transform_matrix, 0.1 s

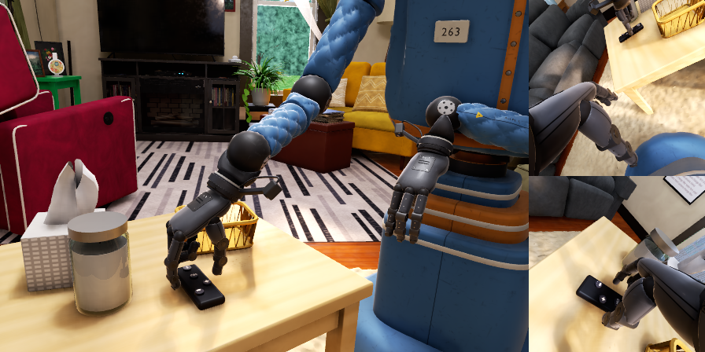R 645 -263 30, 0 0 -100, 94 -35 0, 39, tips 17 8 124, 27 83 125, 6 44 75, -13 40 67. L 279 -49 79, -12 0 -99, -99 0 12, 96, tips 17 13 122, 29 -106 123, 6 -107 125, -18 -107 121. Camera 1032 199 368, -74 -61 -27, -64 76 3
right matrix: 0.346 0.938 0.001 0.645 0.938 -0.346 0.000 -0.263 0.000 0.001 -1.000 0.030; gripper: 0.039; thumb: 0.017 0.008 0.124; index: 0.027 0.083 0.125; middle: 0.006 0.044 0.075; ring: -0.013 0.040 0.067
left matrix: -0.003 -0.992 -0.123 0.279 -1.000 0.002 0.001 -0.049 -0.001 0.123 -0.992 0.079; gripper: 0.096; thumb: 0.017 0.013 0.122; index: 0.029 -0.106 0.123; middle: 0.006 -0.107 0.125; ring: -0.018 -0.107 0.121

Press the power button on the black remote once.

right matrix: 0.345 0.939 0.002 0.645 0.939 -0.345 -0.001 -0.263 0.000 0.002 -1.000 0.018; gripper: 0.037; thumb: 0.017 0.010 0.124; index: 0.027 0.080 0.125; middle: 0.006 0.044 0.076; ring: -0.013 0.039 0.067
left matrix: -0.003 -0.992 -0.123 0.279 -1.000 0.002 0.001 -0.050 -0.001 0.123 -0.992 0.079
